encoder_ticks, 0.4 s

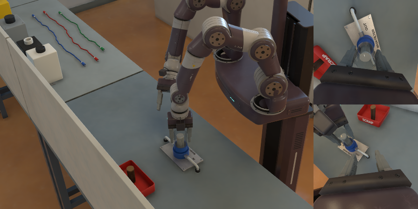R joints -1 -3 66 102 108 42 19, 397 -44 960, 38 64 -67, 86 -51 0, 54. L joints -15 18 39 102 0 21 90, 384 101 911, 1 -1 -100, -97 25 -1, 58. Torso joints 743. Base. Camera 759 1354 2082, -18 -78 -60, -96 27 -7
2040,2016,2801,3208,3275,2520,2266,54,1877,2253,2491,3204,2053,2285,3073,58,743,0,0,2048

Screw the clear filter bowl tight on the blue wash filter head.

2040,2017,2801,3208,3275,2520,2266,54,1877,2254,2490,3204,2049,2288,3153,40,743,0,0,2048
